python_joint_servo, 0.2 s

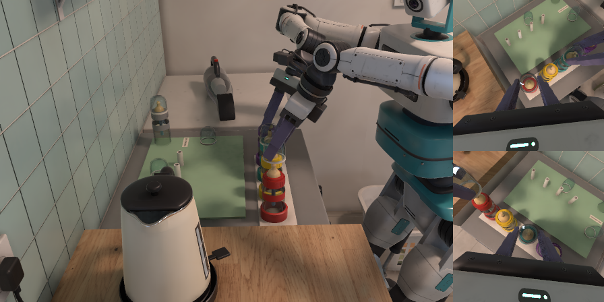R joints 104 29 -90 116 -103 81 72, 471 -39 148, 45 14 -88, 30 -95 0, 52. L joints 125 47 -110 111 -77 63 25, 504 137 193, 37 -28 -88, -60 -80 0, 48. Torso joints 326. Base. Camera 738 1024 679, -12 -87 -47, -99 16 -4
right.servo_j([1.816, 0.506, -1.574, 2.027, -1.790, 1.416, 1.252])
right.gripper.move(0.052)
left.servo_j([2.184, 0.823, -1.925, 1.929, -1.350, 1.092, 0.433])
left.gripper.move(0.048)
torso.move(0.326)
base.move(0.000, 0.000, 0.000)

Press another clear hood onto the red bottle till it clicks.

right.servo_j([1.832, 0.503, -1.556, 2.013, -1.753, 1.434, 1.235])
right.gripper.move(0.040)
left.servo_j([2.187, 0.824, -1.924, 1.930, -1.348, 1.094, 0.433])
left.gripper.move(0.040)
